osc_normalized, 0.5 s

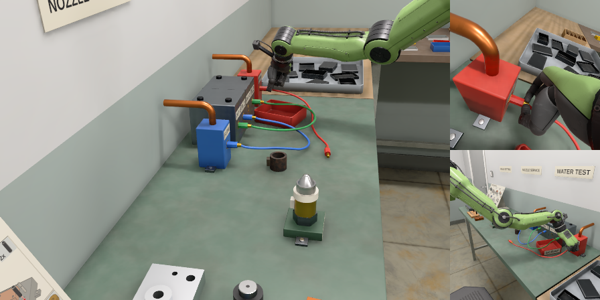R 547 -578 904, 28 4 -96, -15 -99 -9, 0, tips 17 37 105, 19 55 107, 7 45 63, -10 43 56. Base. Camera 452 855 1417, 16 -88 -45, -99 -15 -5

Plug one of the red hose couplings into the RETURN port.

[-0.080, -0.034, -0.068, -0.054, 0.029, -0.001, 1.00, 0.000, 0.000, 0.000, 0.000, 0.000, 0.000, 0.000, 0.000, 0.000, 0.000, 0.000, 0.000, 0.004, 0.000, 0.005]
